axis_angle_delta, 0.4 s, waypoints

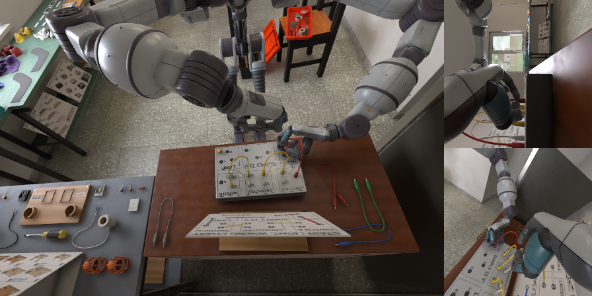R 706 17 310, 0 0 -100, 0 100 0, 8, tips 24 38 133, 26 78 135, 9 54 93. L 669 104 72, 55 -71 -45, 63 70 -33, 0, tips 20 -44 132, 29 -67 135, 9 -55 78. Base. Camera 1030 -27 799, -49 -12 -86, 3 99 -16

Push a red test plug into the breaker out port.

right position: 0.1 0.1 -0.1; rotation: 0.44 0.60 -0.67 0.4; gripper: 0.8; thumb: 0.0 0.0 0.0; index: 0.0 0.0 0.0; middle: 0.0 0.0 0.0
left position: 0.1 0.0 -0.6; rotation: 0.00 0.00 -1.00 3.5; gripper: 0.0; thumb: 0.5 -1.3 -0.6; index: 0.1 1.3 -0.7; middle: 0.0 0.0 0.0
base: 0.0 0.0 0.0
